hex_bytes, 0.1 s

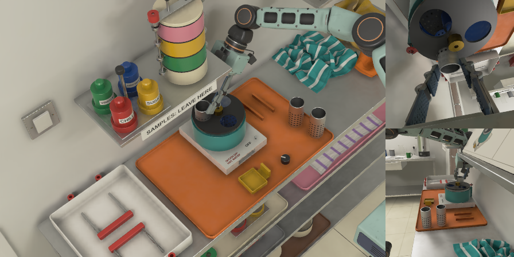R -58 1291 1120, -49 76 -43, 66 0 -76, 47. Base. Camera 1474, -6 78 62, 100 7 0

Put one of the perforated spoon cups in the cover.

82E7FE83580480D80DAE1800800800
